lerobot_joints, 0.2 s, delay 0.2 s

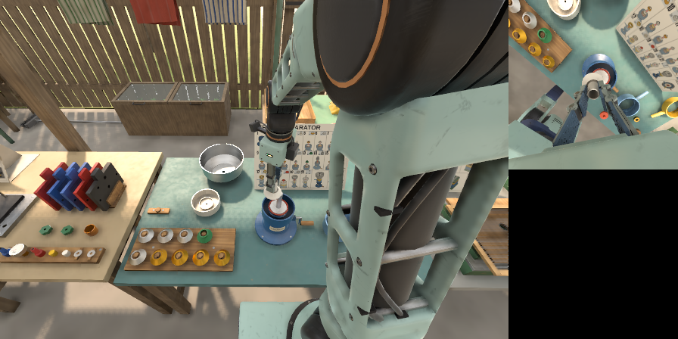R joints -41 12 -33 120 9 50 -58, 411 76 272, 0 1 -100, 87 -49 0, 24. Torso joints 421. Base. Camera 0 135 766, 69 0 -73, 0 -100 0
{"j1.pos": -40.7, "j2.pos": 12.0, "j3.pos": -32.7, "j4.pos": 120.0, "j5.pos": 8.9, "j6.pos": 49.9, "j7.pos": -58.1, "grip.pos": 17, "t1.pos": 421.5, "forward.pos": 0.0, "left.pos": 0.0, "turn_left.pos": 0.0}

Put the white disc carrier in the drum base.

{"j1.pos": -37.3, "j2.pos": 13.0, "j3.pos": -33.4, "j4.pos": 119.1, "j5.pos": 9.3, "j6.pos": 50.1, "j7.pos": -62.3, "grip.pos": 11, "t1.pos": 421.5, "forward.pos": 0.0, "left.pos": 0.0, "turn_left.pos": 0.0}
